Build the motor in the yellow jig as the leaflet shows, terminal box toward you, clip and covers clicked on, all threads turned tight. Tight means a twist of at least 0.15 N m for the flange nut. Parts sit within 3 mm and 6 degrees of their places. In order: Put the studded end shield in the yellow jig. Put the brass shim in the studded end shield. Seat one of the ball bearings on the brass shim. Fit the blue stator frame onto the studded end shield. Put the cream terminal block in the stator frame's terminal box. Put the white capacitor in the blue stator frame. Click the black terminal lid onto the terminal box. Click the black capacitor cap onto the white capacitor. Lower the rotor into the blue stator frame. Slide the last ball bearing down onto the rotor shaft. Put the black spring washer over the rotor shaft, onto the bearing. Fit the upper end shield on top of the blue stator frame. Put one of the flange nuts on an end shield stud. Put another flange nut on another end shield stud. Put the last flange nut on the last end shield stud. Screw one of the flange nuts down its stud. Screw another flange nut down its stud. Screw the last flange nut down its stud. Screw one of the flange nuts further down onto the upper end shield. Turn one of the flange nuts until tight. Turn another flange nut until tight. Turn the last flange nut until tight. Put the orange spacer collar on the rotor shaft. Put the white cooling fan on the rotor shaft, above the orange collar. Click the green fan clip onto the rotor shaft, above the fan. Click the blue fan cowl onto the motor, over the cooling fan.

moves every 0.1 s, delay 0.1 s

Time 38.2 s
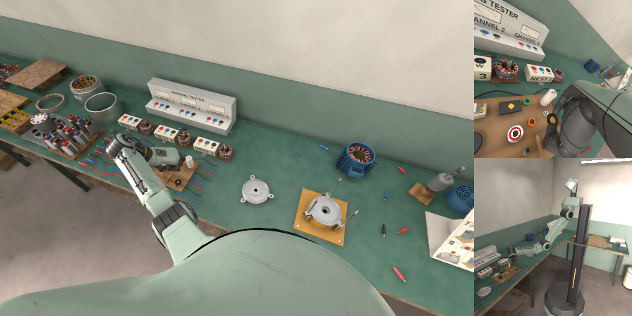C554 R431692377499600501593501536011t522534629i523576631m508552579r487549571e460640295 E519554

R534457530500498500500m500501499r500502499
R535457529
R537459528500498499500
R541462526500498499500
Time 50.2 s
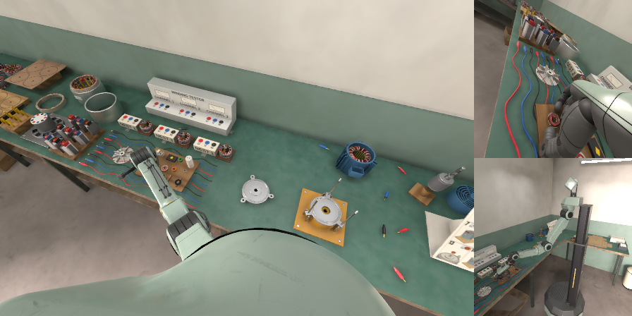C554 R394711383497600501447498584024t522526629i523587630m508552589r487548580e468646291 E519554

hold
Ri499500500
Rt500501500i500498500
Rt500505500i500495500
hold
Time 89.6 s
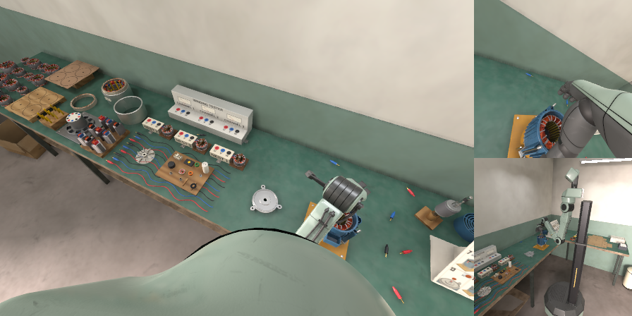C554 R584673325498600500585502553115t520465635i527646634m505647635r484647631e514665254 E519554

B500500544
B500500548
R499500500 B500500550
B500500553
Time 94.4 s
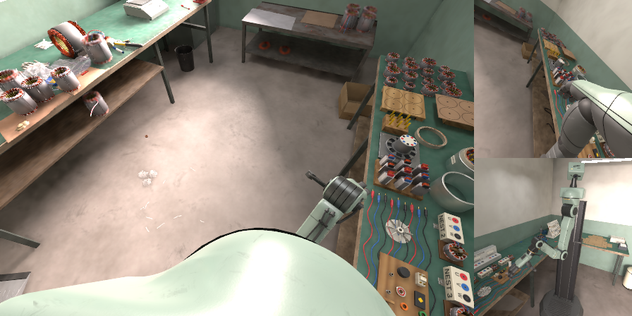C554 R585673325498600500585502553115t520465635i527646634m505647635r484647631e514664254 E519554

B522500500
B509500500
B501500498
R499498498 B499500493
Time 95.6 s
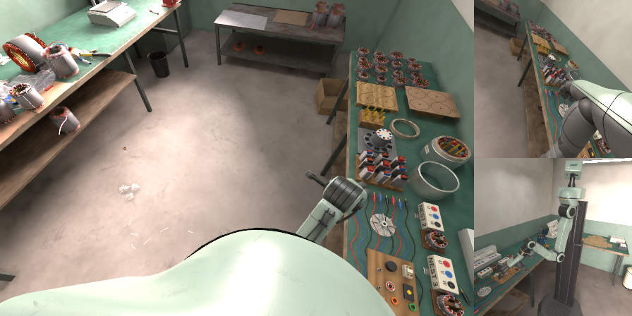C554 R585672325498600500585502553115t520465635i527646634m505647635r484647631e515665255 E519554

B500500452
B500500449
B500500446
B500500442
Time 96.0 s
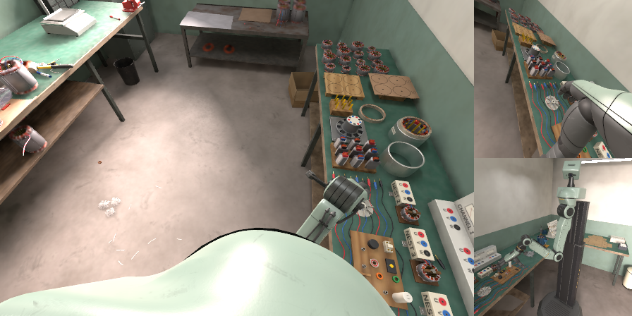C554 R585673325498600500585502553115t520465635i527646634m505647635r484647631e515664254 E519554

B500500439
B500500437
R500500499 B500500435
B500500434
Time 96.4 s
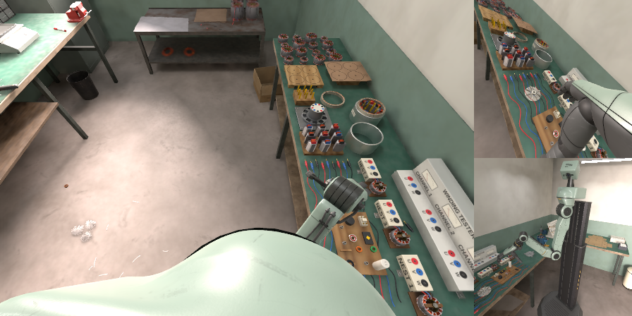C554 R585673325498600500585502553115t520465635i527646634m505647635r484647631e515664254 E519554

B500500432
R500500500 B500500431
B500500430
B500500430
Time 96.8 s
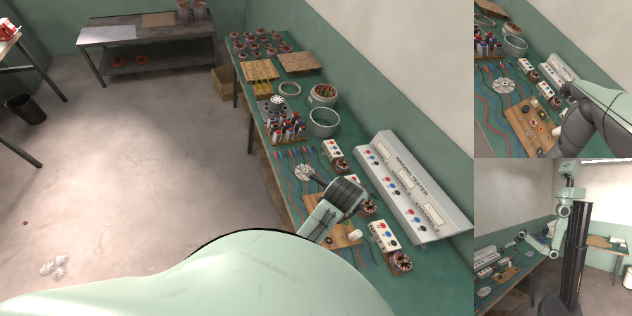C554 R585673325498600500585502553115t520465635i527646634m505647635r484647631e515665254 E519554

B500500430
B500500431
B500500432
B500500433
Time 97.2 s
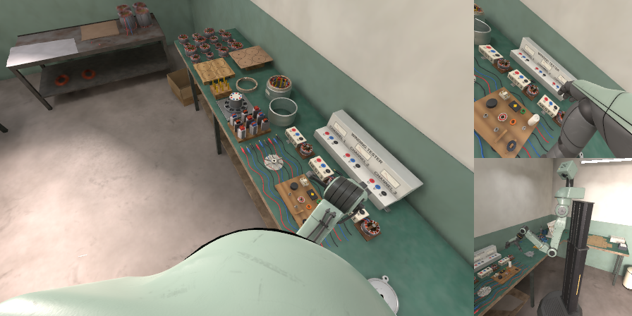C554 R585673325498600500585502553115t520465635i527646634m505647635r484647631e515665254 E519554

B500500434
B500500436
B500500439
B500500441
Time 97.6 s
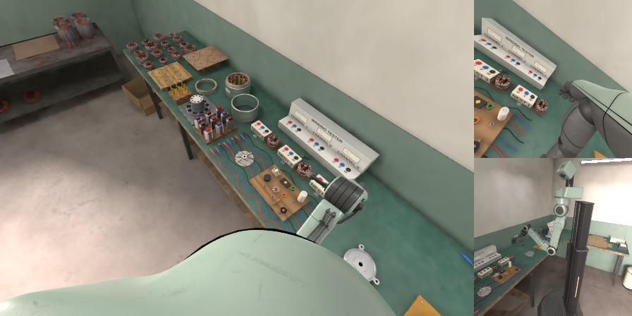C554 R585673325498600500585502553115t520465635i527646634m505647635r484647631e514665254 E519554

B500500444
B500500447
B500500451
B500500454
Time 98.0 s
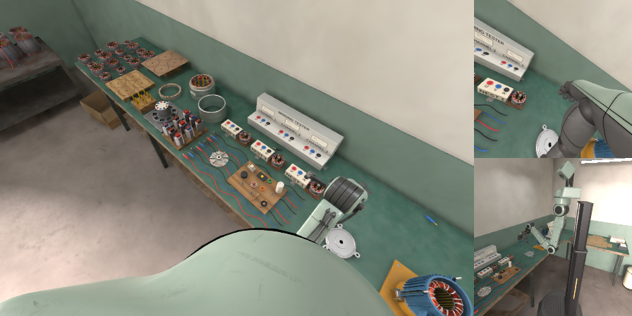C554 R585673325498600500585502553115t520465635i527646634m505647635r484647631e515665254 E519554

B500500458
B500500463
R499500501 B500500467
B500500471
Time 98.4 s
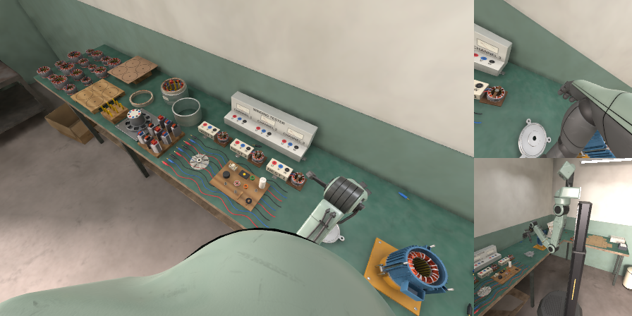C554 R585673325498600500585502553115t520465635i527646634m505647635r484647631e514665254 E519554

B500500476
B500500481
B500500486
B500500491
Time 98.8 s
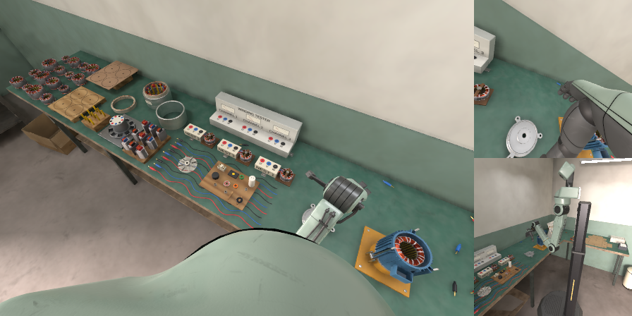C554 R585673325498600500585502553115t520465635i527646634m505647635r484647631e514665254 E519554

hold
hold
hold
Ri500500501
Rt499504503i498496505m500486504r500494503
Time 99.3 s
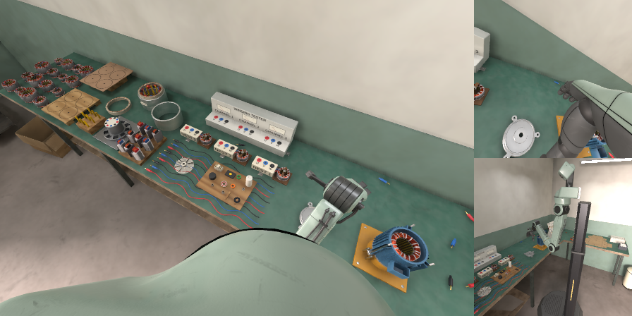C554 R585673325498600500585502553115t520465635i527646634m505647635r484647631e515665254 E519554

Rt500510507i495489509m500443499r499464507
Rt501517510i494482511m501416474r501416486
Rt501518509i495483509m502428456r502412454
Rt502512506r503444444
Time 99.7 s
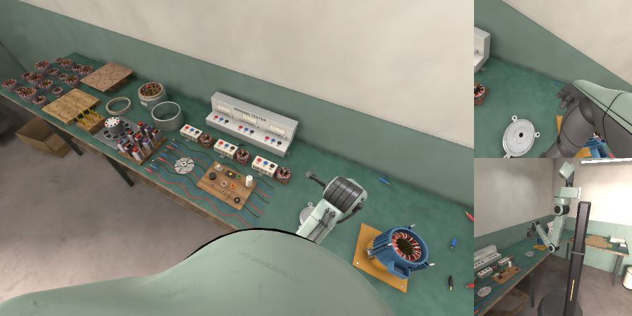C554 R585673325498600500585502553115t520474642i522636643m506590633r484604637e514665254 E519554

Ri498495502m501490481
Rt499502501m501497492
Rm501498493r500500496
Rr500500498
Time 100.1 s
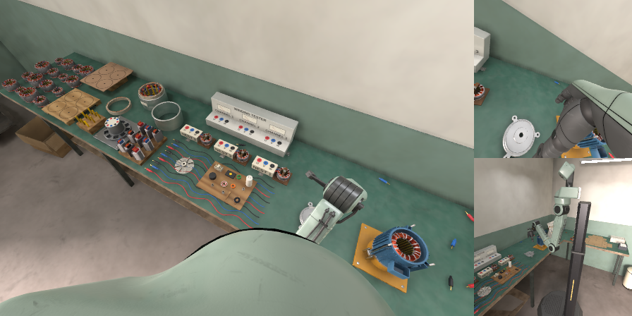C554 R585673325498600500585502553084t521486647i520625648m507554594r487548582e514665254 E519554

R500499500t499502501i500493502
R494493504500497500500t500505501i500489502
R486487510500492500500t500508501i500487501
R471490520500484500500t500510501i500489500
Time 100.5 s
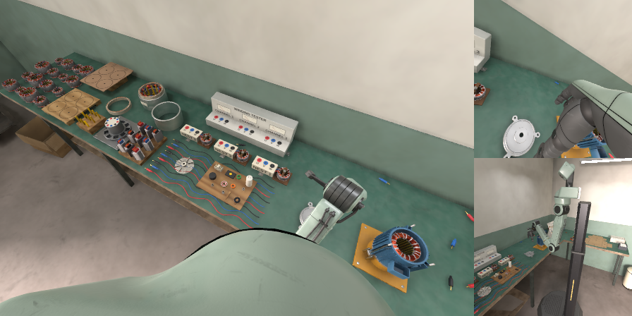C554 R584671326498600500584502555078t520488648i519619650m508552589r487548580e515664255 E519554

R457496530501477500500t500510501i500490500
R449500535501473500500i500490499
R447500536501471500500t500505499i500489493
R447500536501471500500t500503498i501490487
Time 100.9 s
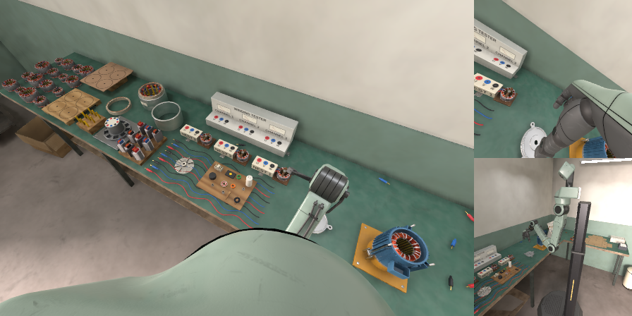C554 R567669337499600500563501578058t520501651i520604650m508552589r487548580e513664256 E519554

R448500537501471500500t500506499i501495490
R448500537501471501500t500508499i501497492
R448500537501471501500t500509496i501497494
R447501537501471501500t500510489
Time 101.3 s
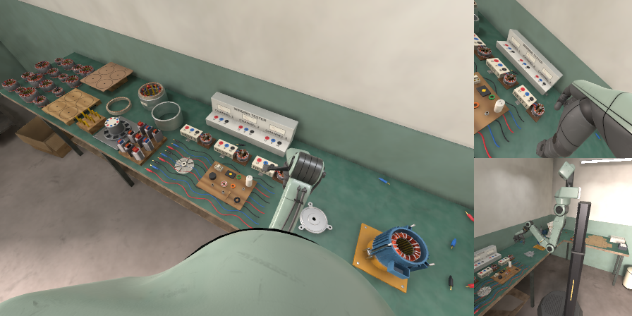C554 R544669353500600500524500597046t520507649i521594637m508552589r487548580e512664262 E519554

R448503536501472501500t501511483
R451513534502473501500t501514494i501493498m500500499r500500499
R454525532502475501500t499497503i500500499m500500501r500499500
R458535529501477502500t500498499m500500501r500500501
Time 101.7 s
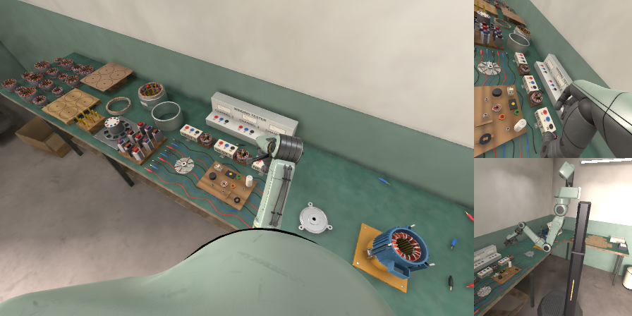C554 R522671369500600500481500598030t521522635i522590632m508552589r487548580e512661271 E519554

R460540528501478502500t501498493r500500501
R461543528502479501500t501502492
R461543528502479501500
R464540525501480501500i500500501
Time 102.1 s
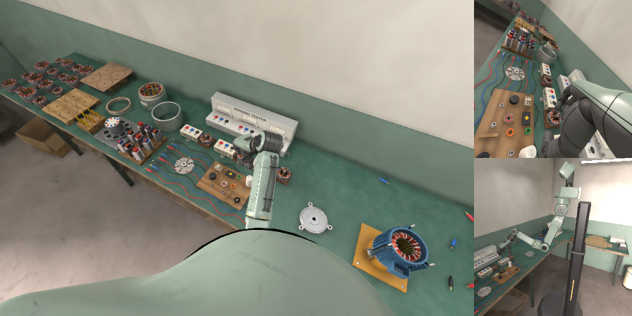C554 R504688382499600500449499586031t522521632i522591632m508552590r487548580e510659278 E519554

R467537523501482501500
R470534521502484501500
R472530519502485500500
R474528518501486500500
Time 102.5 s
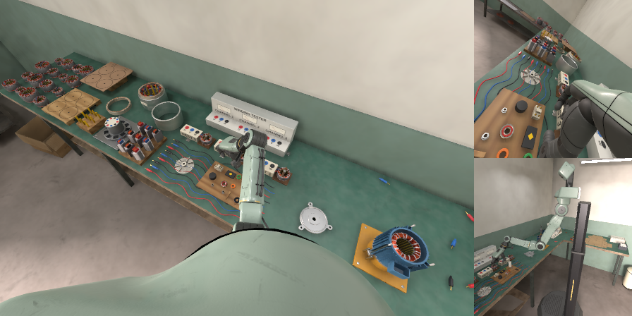C554 R489705392498600500427499568031t521522631i522591633m508552590r487548580e508654289 E519554

R479527515501489501500
R486525510501492501500
R494518505
R498507502501499500500
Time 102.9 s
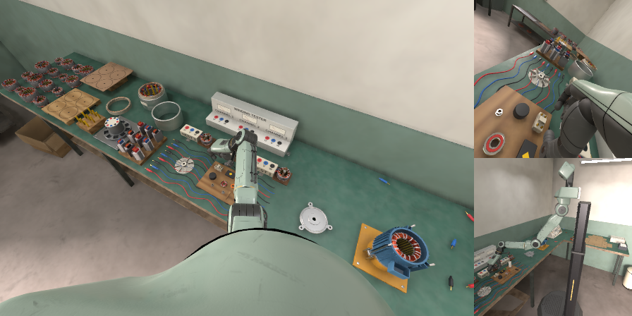C554 R480716398498600500416498554031t521522631i522591633m508552590r487548580e506648300 E519554

R500501500
hold
hold
hold
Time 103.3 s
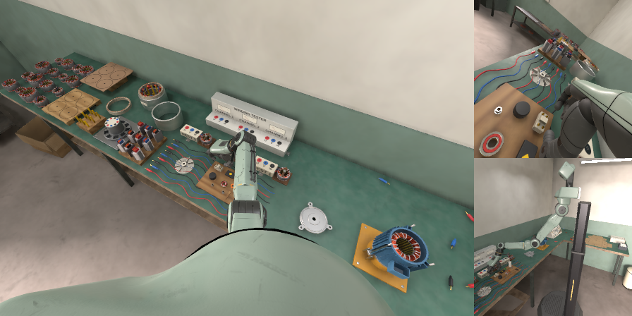C554 R479718399498600501416498553031t521522631i522591633m508552590r487548580e506647302 E519554

R497510495500499500500
R494519491
R495521493500499500500
R498518498
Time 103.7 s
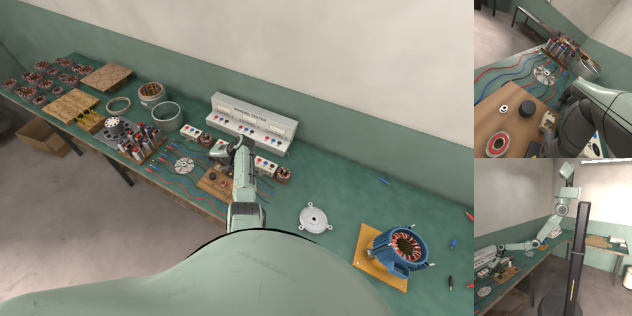C554 R477724397498600501415498553031t521522631i522591633m508552590r487548580e505648301 E519554

R500511500
hold
hold
R500501499501500501500t500501498i500499498
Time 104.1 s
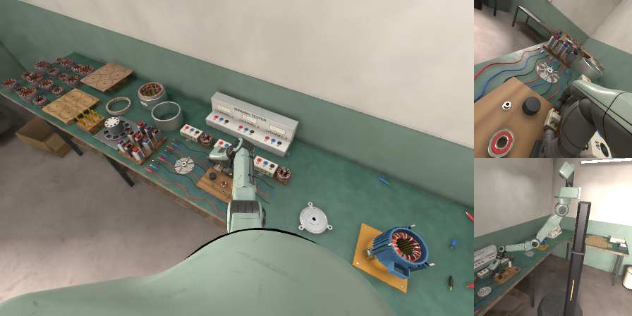C554 R477727396498600501415498552030t522522631i522591633m508552590r487548580e505647302 E519554

R500502499t501505498i501495498
Rt501508498i501492498
Rt501510499i501490499
Rt500508500i500495500
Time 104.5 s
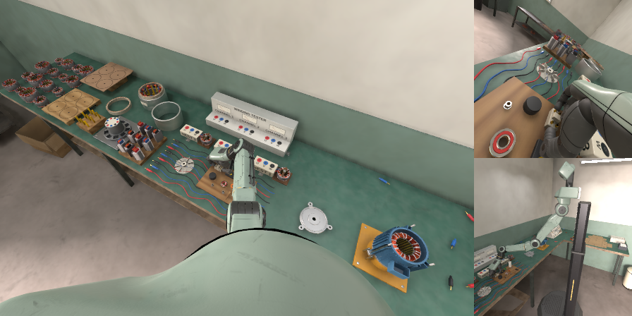C554 R477728396498600502415497552022t522527629i522585631m508552590r487548580e505647301 E519554

Rt499497501i500499499m500500499r500500499
Rt500499500i501496498m500500497r500500497
Rt500502499i501493497m500499496r500500496
Rt501504499i501495498m500500496
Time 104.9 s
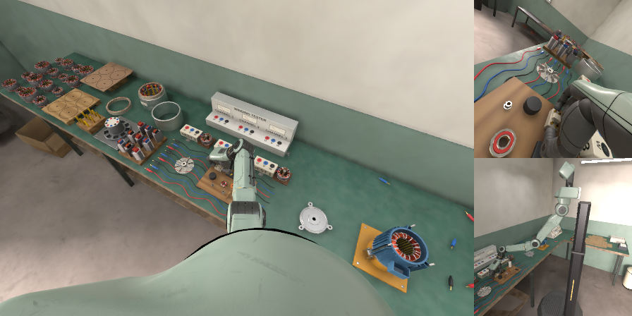C554 R477728396498600502415497552023t521526629i523584630m508552588r487548578e505647301 E519554

Rt501507497i501493498m500500496r500500496
R501498500m500500496
R504488497500502500500m500500496r500500497
R508478492500505500500i501492498m500500496r500501497
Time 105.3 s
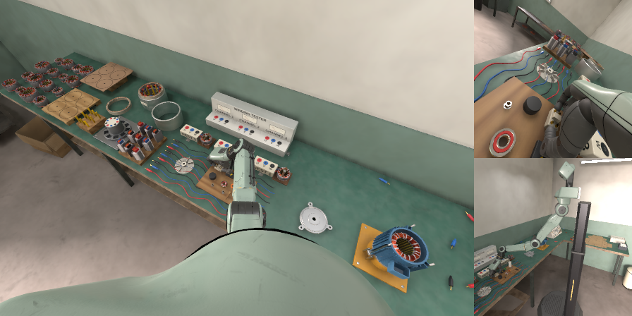C554 R478727396498600502415497553021t522527629i523583630m508552583r487548574e505647301 E519554

R513477485500509500500
R519480479500512500500m500500496r500501497
R522483477500513500500
R524483475500515500500m500501497r500501497
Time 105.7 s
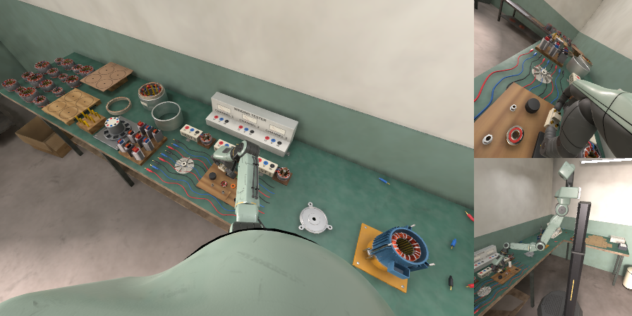C554 R484717389498600503424497564021t522528629i523583630m508552578r487550570e506655288 E519554

R526482473499517500500
R528480470499518500500
R532477467500520500500m500501499r500502499
R535475464499522500500
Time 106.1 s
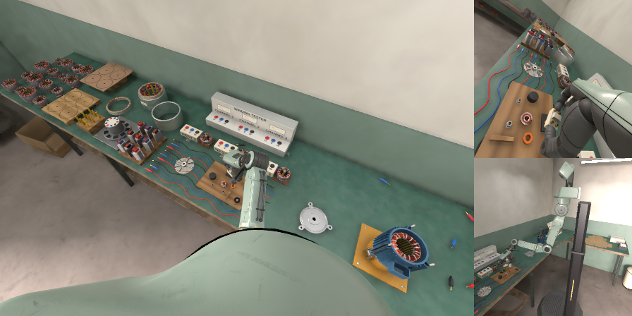C554 R496709377498600503443496582021t522528629i523583630m508553576r486550568e507662271 E519554

R537473462499523500500
R538472460499524500500
R539472459499525500500
R539471459499526499500
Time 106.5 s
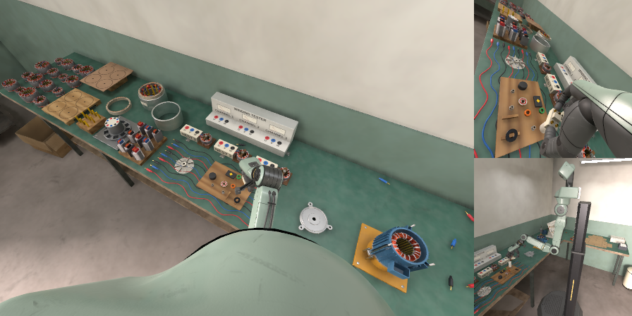C554 R512697360499600504475496597022t522528629i523583630m508554575r486552567e506665252 E519554

R540471459499526499500
R541472459499525499500
R542477459499526500500
R545484459499528500500
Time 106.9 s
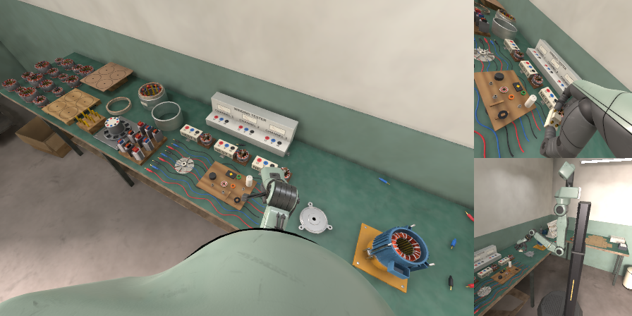C554 R530684342500600504513496599022t522528629i523583630m508554575r486552567e502666238 E519554

R547491459498528499500
R549497460498529499500
R551500461499529499500
R553501462499529499500
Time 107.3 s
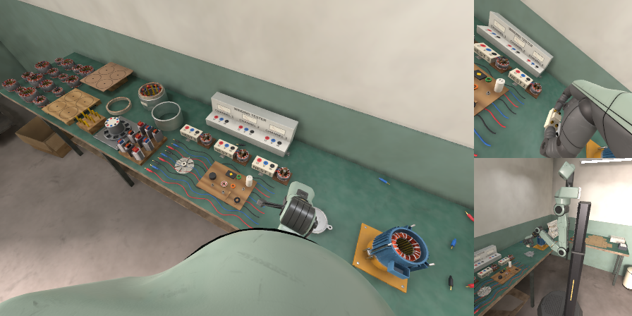C554 R550681324501600503553497584022t522528629i523583630m508554575r486552567e496665231 E519554

R554501464499530499500
R555501466499530499500
R556500468498529499500
R557500469498529499500
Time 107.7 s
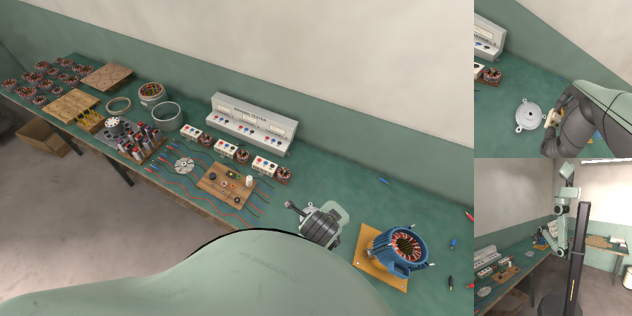C554 R574681308502600503584497554022t522528629i523583630m508554575r486552567e494665233 E519554

R557500470499530499500
R557500469499530499500
R557500469499529499500
R557500469499529499500
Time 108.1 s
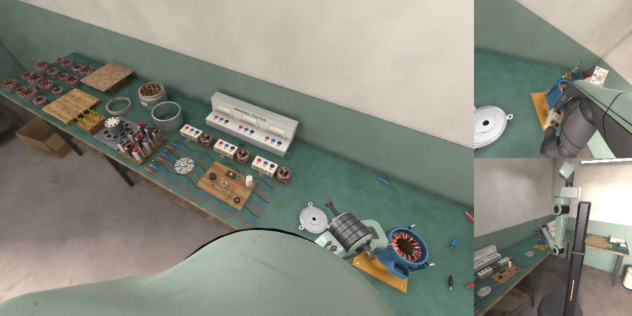C554 R598681295502600501599498512022t522528629i523583630m508554575r486552567e503666243 E519554

R558500469499530499500
R557500469498530499500
R555503471498528499500
R550508473499526499500
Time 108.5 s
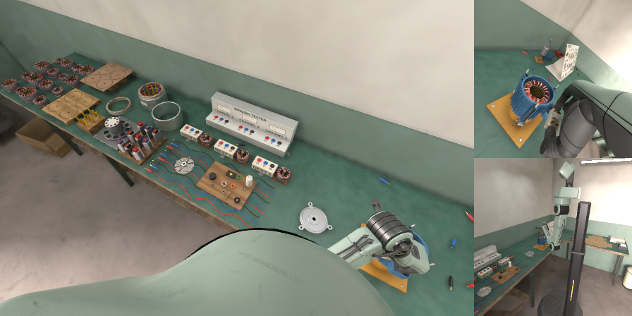C554 R622681281502600500595498469022t522528629i523583630m508554575r486552567e520664251 E519554

R535515481499518499500
R516522492499508498500
R503519498
R499509500
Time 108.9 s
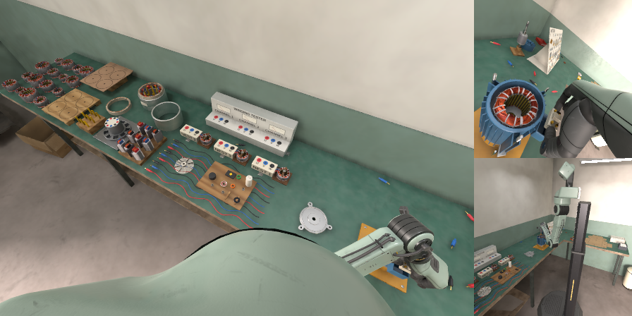C554 R634689275502600499586498449022t522528629i523583630m508554575r486552567e531661255 E519554

hold
hold
hold
R500501501499500501500
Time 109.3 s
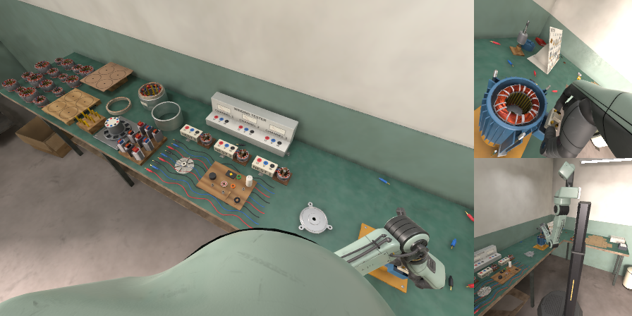C554 R634690275503600498586497449022t522528629i523583630m508554575r486552567e530662254 E519554

R500504501494500504500
R501507502491500506500
R501507502493500504500
R501505501
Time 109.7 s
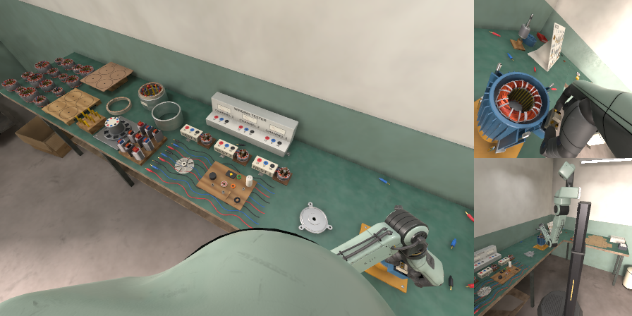C554 R635692275497599490586497450022t522528629i523583630m508554575r486552567e533660257 E519554

R500503500
hold
R500501501
R501501502
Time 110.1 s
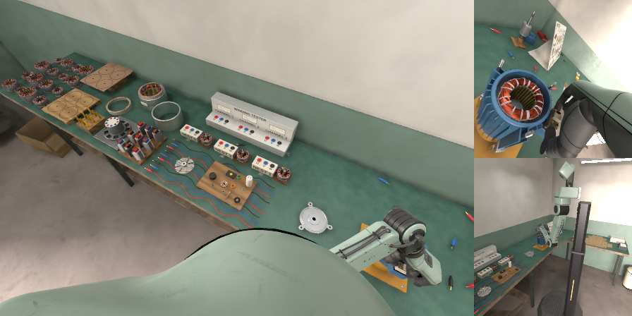C554 R635693275497599488586497450022t522528629i523583630m508554575r486552567e533660257 E519554

R501501502501500500500
R501501501502500499500
R500502500505500498500
R500502500507500496500
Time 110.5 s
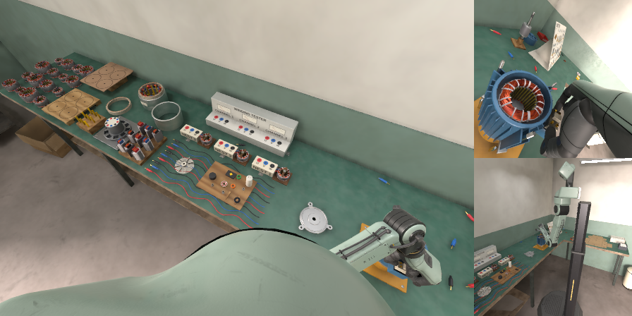C554 R635694276498600491586497450022t522528629i523584630m508554575r486552567e533660257 E519554

R500503499507500496500
R500504499506500497500
R500504500503500498500
R500505501
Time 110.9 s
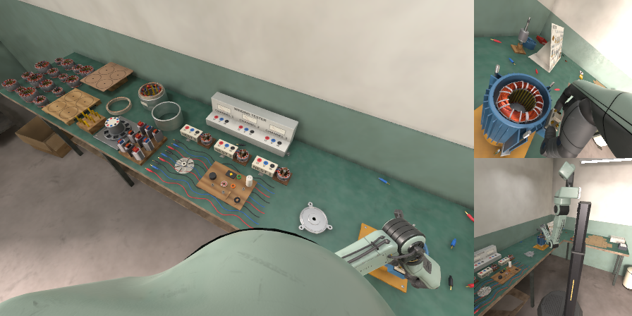C554 R635694275503600501586498449022t522528629i523584630m508554575r486552567e530662254 E519554

R500504501
R500502500
hold
hold
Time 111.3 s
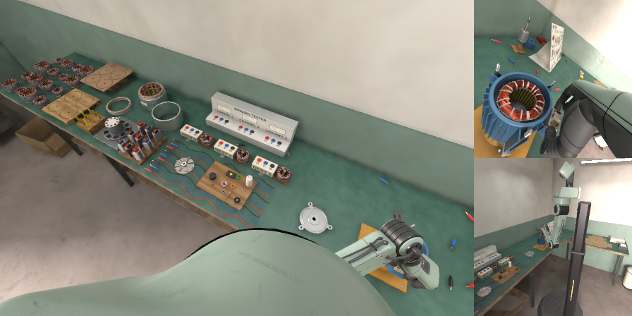C554 R635695275503600500586497449022t522528629i523584630m508554575r486552567e529662254 E519554

Rt500503499i501496499
Rt499500500i500499500
Rt500499500i500501500
hold
Rt500498500i500501500
Rt500498500i500501500
Rt499494502i499505500m500500501r500500501
Rt499494503i499507501m500499506r500498505
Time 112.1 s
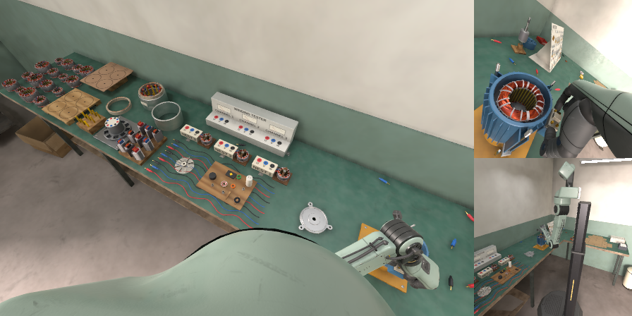C554 R635695275504600500586497449024t522526628i523585630m508554575r486552567e529662254 E519554

Rt499493504i499507502m500498509r500499506
R499502500i500502501m500498509r500499506
Rt500494503i500499500m500500507r500499506
Rt500499500m500501505r500498505
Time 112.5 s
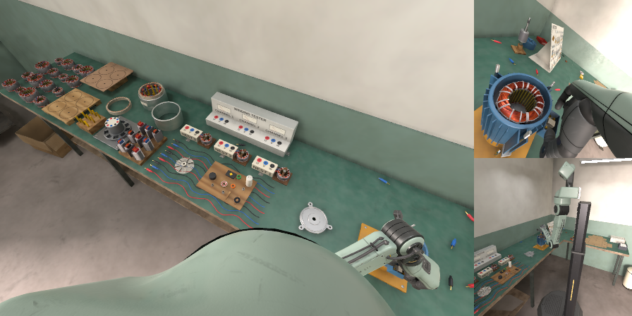C554 R635695275503600501586498449032t521521631i521592632m508552584r486551573e529662254 E519554

Rt501503498r500498504
Rm500500502
R500493500
R500483500t500501499r500500501
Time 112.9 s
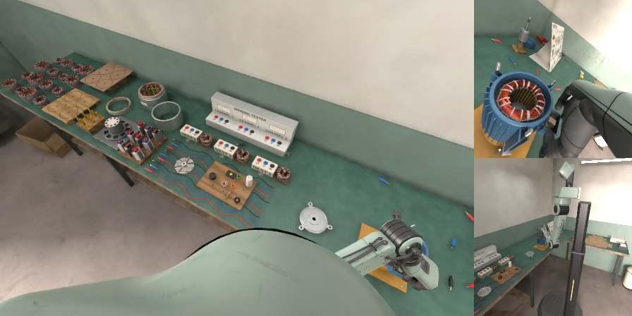C554 R635696275503600500586497449031t522521631i522591631m508553589r487548579e528662254 E519554

R500476500
R500475500
R500481500
hold
